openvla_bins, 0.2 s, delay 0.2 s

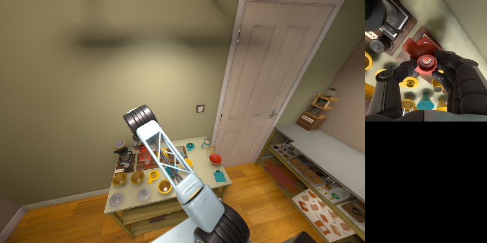R -373 223 1126, -1 80 60, 61 -47 64, 46, tips 0 -33 176, 30 28 178, 0 36 179, -30 27 178. Base. Camera 1000, 0 -82 -58

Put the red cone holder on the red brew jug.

128 127 127 128 128 128 84 128 127 128 128 130 128 128 129 128 128 130 128 128 128 128
